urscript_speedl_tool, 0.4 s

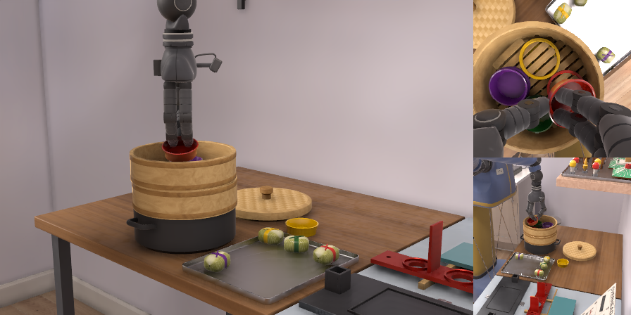R -114 242 1284, 1 100 1, -1 1 -100, 3, tips 0 -13 175, 15 13 178, -15 13 177. Base. Camera 471, 0 22 98, 100 1 0

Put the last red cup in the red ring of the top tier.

speedl(in_tool([0.002, 0.015, 0.088, 0.00, 0.00, 0.00]), a=5)
rq_move(255)
set_thumb([0.000, 0.000, 0.000])
set_index([0.000, 0.000, 0.000])
set_middle([0.000, 0.000, 0.000])
set_base([0.000, 0.000, 0.000])
